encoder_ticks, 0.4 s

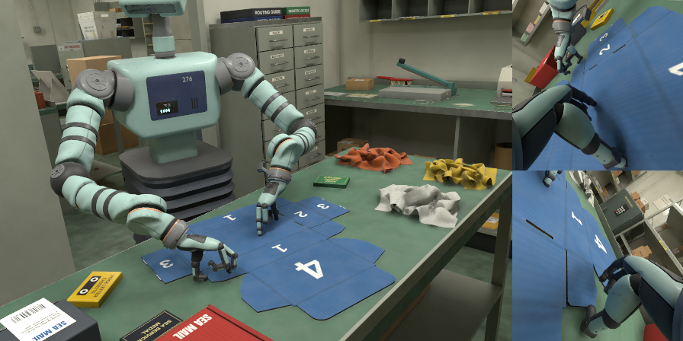R joints 43 35 -35 68 88 -47 -35, 611 -163 5, 30 11 -95, 52 81 26, 26, tips 10 12 91, 13 65 92, 5 36 62. L joints 41 31 -43 95 74 -73 11, 477 49 11, 1 -1 -100, -51 86 -1, 59, tips 13 11 102, 12 -86 105, 5 -36 62. Torso joints 299. Base. Camera 1354 -488 510, -82 48 -32, 52 85 -7
2540,2441,1653,2826,3047,1515,1646,26,10,12,91,13,65,92,5,36,62,2516,2402,1560,3126,2889,1223,2171,59,13,11,102,12,-86,105,5,-36,62,299,0,0,2048

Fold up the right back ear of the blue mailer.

2507,2416,1741,2788,3239,1506,1509,22,17,16,89,13,65,92,5,36,62,2513,2398,1555,3113,2886,1226,2162,44,12,5,103,15,-74,107,5,-36,62,298,0,0,2048
